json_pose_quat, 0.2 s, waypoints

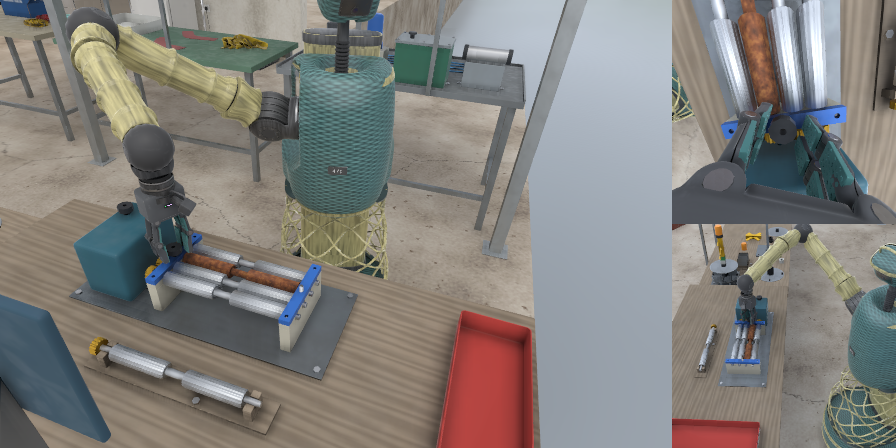R 670 -354 116, 0 0 -100, 72 -70 0, 42. Base. Camera 1387 -12 703, -81 1 -58, -1 100 4
{"arm": {"position": [0.670, -0.354, 0.116], "rotation": [0.000, -0.921, -0.390, 0.001], "gripper": 0.042}, "base": [0.000, 0.000, 0.000]}

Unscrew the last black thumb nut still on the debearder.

{"arm": {"rotation": [0.000, -0.919, -0.394, 0.001], "gripper": 0.002}}
